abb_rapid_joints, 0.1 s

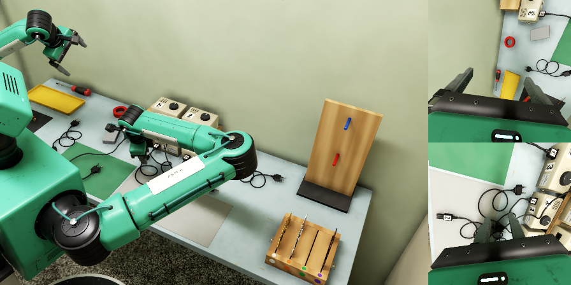R joints 102 23 -101 122 -98 74 -27, 462 3 113, 23 14 -96, 76 60 26, 38. L joints 91 69 -53 126 -99 110 -29, 495 374 332, 51 15 -84, -83 -16 -53, 110. Torso joints 566. Base. Camera -150 -793 1069, 58 46 -67, 64 -77 2
T_ROB_R: MoveAbsJ [102.4,23.3,-100.5,122.2,-98.1,73.5,-27.2], vmax, fine, tool0;
T_ROB_R: g_MoveTo 37.5;
T_ROB_L: MoveAbsJ [91.0,69.1,-53.0,126.0,-99.3,109.5,-29.1], vmax, fine, tool0;
T_ROB_L: g_MoveTo 110.0;
Set_torso [566.4];
Set_base [0.0,0.0,0.0];

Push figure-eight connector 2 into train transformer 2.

T_ROB_R: MoveAbsJ [102.3,24.4,-101.7,124.1,-95.1,74.5,-44.4], vmax, fine, tool0;
